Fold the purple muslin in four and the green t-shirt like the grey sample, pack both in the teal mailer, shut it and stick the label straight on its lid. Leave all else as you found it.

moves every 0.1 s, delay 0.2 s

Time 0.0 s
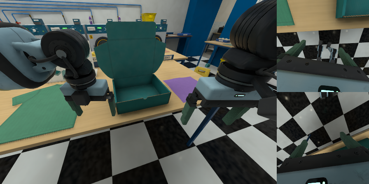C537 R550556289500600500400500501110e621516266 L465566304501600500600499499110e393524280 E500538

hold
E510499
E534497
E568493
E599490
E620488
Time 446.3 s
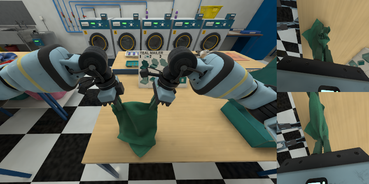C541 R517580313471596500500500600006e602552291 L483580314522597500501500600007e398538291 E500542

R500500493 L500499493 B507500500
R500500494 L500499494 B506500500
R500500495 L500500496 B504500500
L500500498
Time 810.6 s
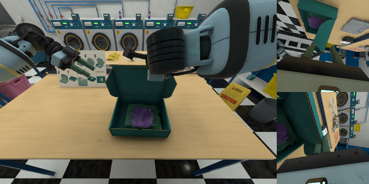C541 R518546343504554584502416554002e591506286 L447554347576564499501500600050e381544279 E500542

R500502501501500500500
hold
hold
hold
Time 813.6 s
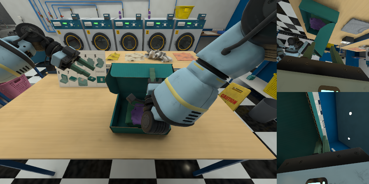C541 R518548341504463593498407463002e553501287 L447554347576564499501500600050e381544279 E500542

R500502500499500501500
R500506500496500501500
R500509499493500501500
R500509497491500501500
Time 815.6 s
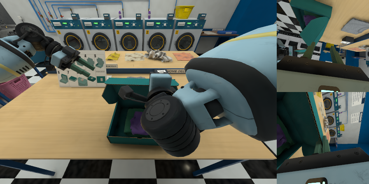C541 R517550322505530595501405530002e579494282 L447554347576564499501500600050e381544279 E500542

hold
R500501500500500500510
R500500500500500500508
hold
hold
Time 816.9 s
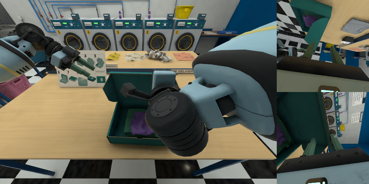C541 R520547321504530595501405530050e583493280 L447554347577564499501500600050e381544279 E500542

R512495496e519509501
R509496497e514509502
R504499499
hold
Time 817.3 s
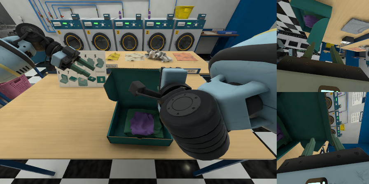C541 R524546320505531595501405530055e588494279 L447554347577564499501500600050e381544279 E500542

hold
R502499499498500501500
R503498498496499501500
R504497498495498500500 L501500501500501500500
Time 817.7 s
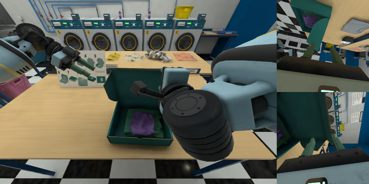C541 R525545319504531595501405531055e590495280 L447554347577564499501500600050e381544279 E500542

R504497498495499500500e514506498
R505497499495499501500e516511500
R505498499494499501497e516510499
R506497499494499500500e517507497 L500499500500501499500
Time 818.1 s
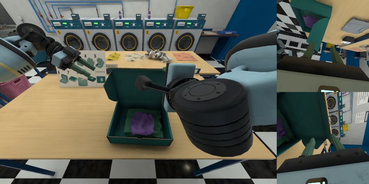C541 R527544318502539592502408538055e597498278 L447554347577564499502500600050e382544280 E500542

R507497498493498500500e517509496
R509498498493498501500 L500500501
R510498499492498501500 L500501501500501500500
R510498499491498501500e519510493 L500501501
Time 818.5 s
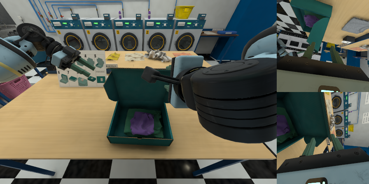C541 R529543318500547588501412547052e603500277 L447554348577564498503500600050e382544280 E500542

R512498499491498501500e521517496 L501500501500501499500
R514499499490497503500 L501499501500501499500
R516500500489495505500 L501500501500502500500
R520501501489494506500
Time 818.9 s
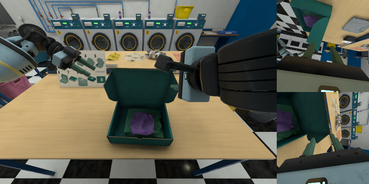C541 R534543317497558581501419558052e611505274 L448555348578563497504500600050e383544280 E500542

R523500503488493507500 L501500500500501499500
R524500505488493507500 L501500500500501499500
R525500506487493507500 L501500501
R523500506487493508500 L501500501500502500500
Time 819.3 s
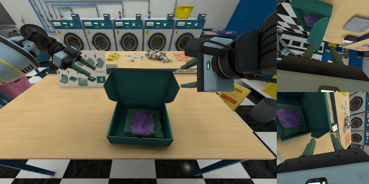C541 R543543318483570569502430572052e625514266 L448555348578562495506500600050e384544281 E500542

R520501507487493509500 L501500500500502499500
R518503510486494510500 L501500500500502499500
R516504512486495511500 L501500500500502499500
R515506514486496512500 L502500500501504499500
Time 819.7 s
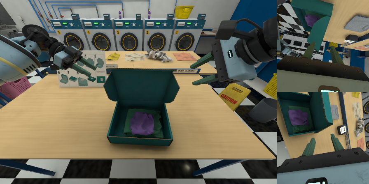C541 R553544321467579552502446584052e634522258 L448555348578562493508500600050e385544282 E500542

R514508516485496512500 L503501499502506500500
R512509517486496512500 L504501499502508500500
R510509517486496511500 L505501499502508499500
R508509516486496511500e494505511 L507501499502507499500
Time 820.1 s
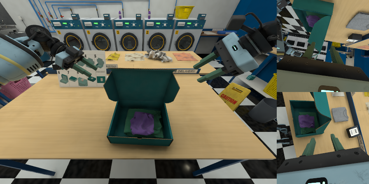C541 R560547328448580529504469595052e636529258 L449555348578562488517498598050e387544284 E500542

R504509514488496510500 L508502499502507500500
R501508512491494509500 L509502498503507500500
R499508510494492507500 L509502498503507500500
R497507509497491505500 L509503499502506500500
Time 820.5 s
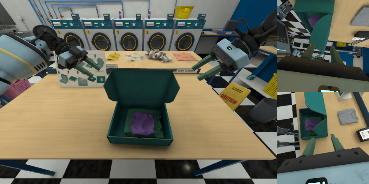C541 R562550334434574510500487599052e633532264 L453555348577561482528494596050e391545287 E500542

R494507508499490504500 L509503499501506500500
R492507507500489504500 L509503499501506499500
R492506507500490503500 L509502499502505499500
R491505506500491503500 L508502499502504500500
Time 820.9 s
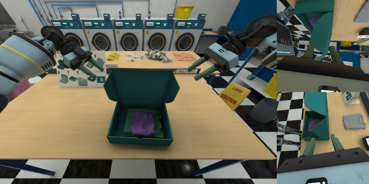C541 R560553337429570499488489599052e629534269 L456556347575562477536492593050e394545289 E500542

R490505505500492503500 L508502499502505500500
R490505504500493503500 L508502500501504500500
R490505504500493502500 L508502500501504500500
R491505504500494502500 L507502499501504500500
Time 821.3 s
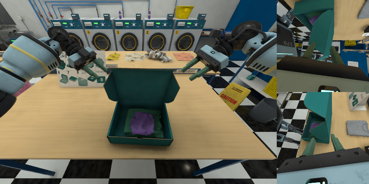C541 R556555339426567489475488596052e624536275 L460557347574562473542489590050e397545291 E500542

R490504503500494502500 L506502499501503500500
R490504502500494502500 L505502499501503500500
R490504502501494502500 L505501499501503500500
R491503503501495502500 L506501499501502500500
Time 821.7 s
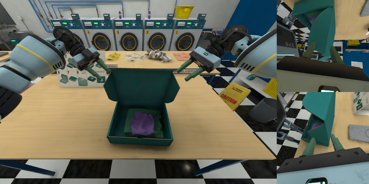C541 R552557341425564481465487593052e618538281 L463558346572562470547487587050e401545293 E500542

R492503502500496501500 L505501499501502499500
R495502501 L503501500
R498501500500499500500 L501500500500501500500
hold
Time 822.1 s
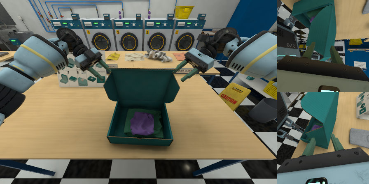C541 R549559342426563477460486591052e615539284 L465559346572562469550486586050e402545293 E500542

L500500500
R499501500500500500494 L501501500500500500496
R495504499 L505504498
R490507497500500500494 L510507496500499500496
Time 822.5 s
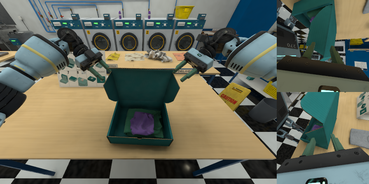C541 R548559342426563477460486590052e614539284 L465559346571562468550486585049e402545294 E500542

R488508496e501501499 L512509496
R489508497500500501497e501501499 L510509496500500500497
R491508497 L509508496
R491508497 L509507496
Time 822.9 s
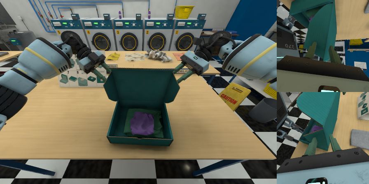C541 R544561340426562476460486590039e614540284 L469562345571563469550486586039e402547293 E500542

R492507497 L509507496
R493506497 L507506496
R495505494502500499500 L504505494503500500500
R496505491506500499500 L503505491506500499500
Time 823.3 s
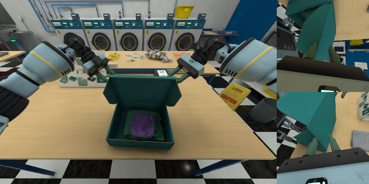C541 R541565339425562476460486590039e614541284 L473565343571563468550486585039e402549293 E500542

R497505487509500500500 L502506487509499499500
R497507486511500500500 L501508485511499499500e476503486
R497509485512501500500 L501509485512500500500e477502485
R498510486511501500500 L501510485511500500500
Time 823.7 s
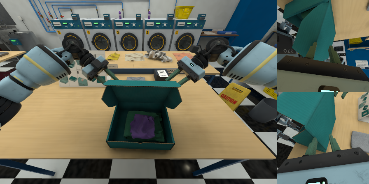C541 R540566335426565482459477588039e618542281 L473566338572565475549477584040e397551290 E500542

R497511486510500499500 L501511486510500499500
R496512487509500499500 L502513487509500500500
R496510489508500500500 L503511490508500500500
R498508493506500500500 L503510492506500500500
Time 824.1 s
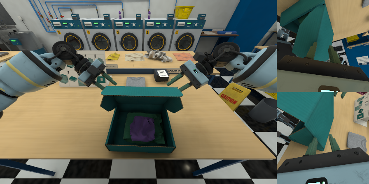C541 R540569329426567494459463583039e627543273 L473569332573567487549462579039e386553283 E500542

R498508495
hold
hold
hold
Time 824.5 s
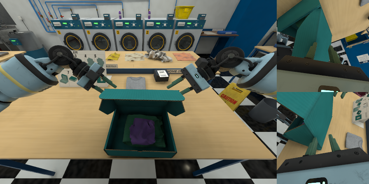C541 R539570327426568498459458581038e629543270 L473570330573568490549458577039e384554281 E500542

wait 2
R500501502496499499500 L501502501496500500500
R501499505491498499500 L501500503491500501500
R501497509490499501500 L501498507490500500500
R501496511490500502503 L501497510490500499503
